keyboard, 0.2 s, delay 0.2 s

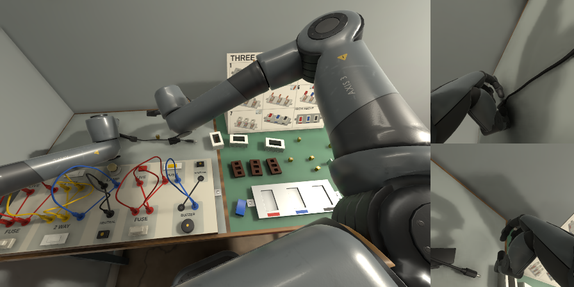R -74 451 475, 22 98 4, 17 -7 98, 10, tips 17 28 108, 26 65 109, 6 44 75, -13 40 66. L -431 507 451, -50 87 2, 18 12 -98, 9, tips 17 -28 108, 26 -64 109, 6 -43 75, -13 -40 67. Base. Head -20 50. Camera 1331, 0 77 64, 100 0 0

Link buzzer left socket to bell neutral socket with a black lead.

L> r2 x5 thumb 0 -5 -1 index -1 4 0
